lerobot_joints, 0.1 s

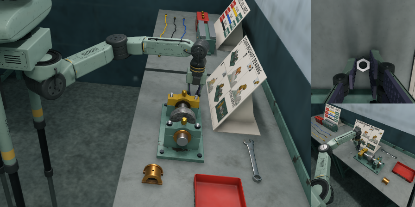R joints -58 96 85 72 -94 -97 76, 799 235 881, 0 0 -100, 100 0 0, 18. Torso joints 618. Base. Camera 683 -1016 1651, -3 84 -55, 99 8 6
{"j1.pos": -58.3, "j2.pos": 96.3, "j3.pos": 84.6, "j4.pos": 71.7, "j5.pos": -94.2, "j6.pos": -97.1, "j7.pos": 76.1, "grip.pos": 15, "t1.pos": 618.2, "forward.pos": 0.0, "left.pos": 0.0, "turn_left.pos": 0.0}

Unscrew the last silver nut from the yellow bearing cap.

{"j1.pos": -58.3, "j2.pos": 96.3, "j3.pos": 84.6, "j4.pos": 71.7, "j5.pos": -94.2, "j6.pos": -97.1, "j7.pos": 76.1, "grip.pos": 27, "t1.pos": 618.2, "forward.pos": -0.1, "left.pos": -0.2, "turn_left.pos": 0.0}
